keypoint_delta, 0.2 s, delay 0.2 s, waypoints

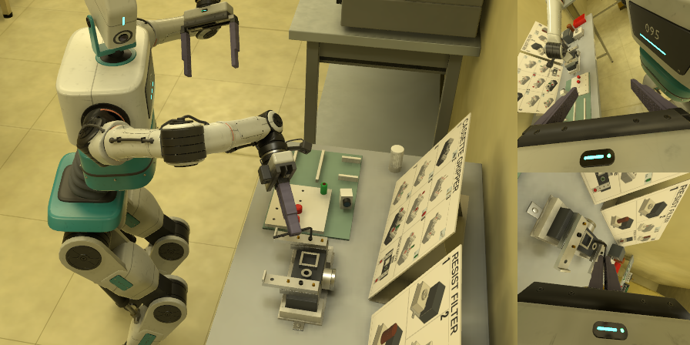R 61 1128 1118, 23 50 -84, 19 -87 -46, 4. L -143 1008 1608, 5 63 -78, -93 32 20, 128. Base. Camera 1269, -1 65 76, 100 2 0

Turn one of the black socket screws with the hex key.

R459500418579496539585504549 L499499499500501500500501500
